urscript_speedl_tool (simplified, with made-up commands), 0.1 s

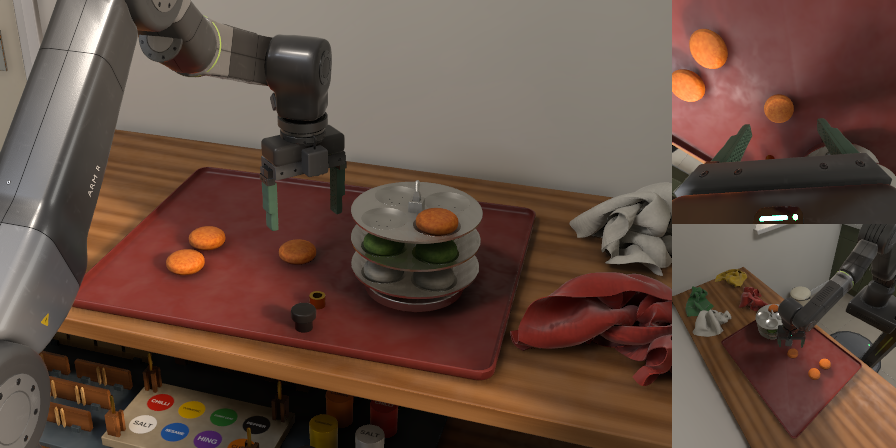R -51 617 1195, 0 100 0, 87 0 49, 94. Base. Camera 702, 0 47 88, 100 1 0

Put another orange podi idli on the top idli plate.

speedl(in_tool([0.024, -0.020, 0.088, 0.00, -0.01, 0.05]), a=5)
rq_move(36)
set_base([0.000, 0.000, 0.00])
